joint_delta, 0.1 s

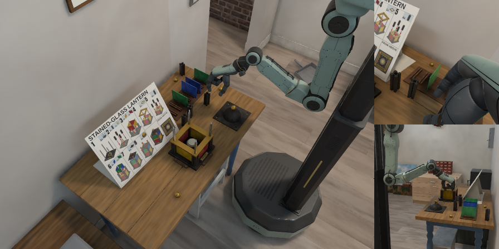R joints -7 -12 129 16 -76 7, 475 141 171, 1 33 -95, 99 13 5, 23, tips 19 27 149, 20 85 150, 8 52 90, -14 49 80. Torso joints 747. Base. Camera -16 1113 1285, 34 -51 -79, -82 -57 1

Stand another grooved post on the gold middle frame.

R547519449491530534499t500500500i500500500m499500500r500500500 B500500500
